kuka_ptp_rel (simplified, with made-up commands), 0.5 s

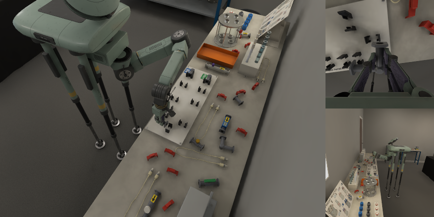R joints -45 109 80 133 70 84 -75, 533 -143 108, 0 0 -100, -24 -97 0, 18. Torso joints 618. Base. Camera 805 -709 1080, -25 53 -81, 91 41 -1

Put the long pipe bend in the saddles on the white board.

PTP_REL {A1 -2.06, A2 -0.64, A3 3.91, A4 1.77, A5 3.19, A6 -2.90, A7 -6.70}
GRIP(0.9)
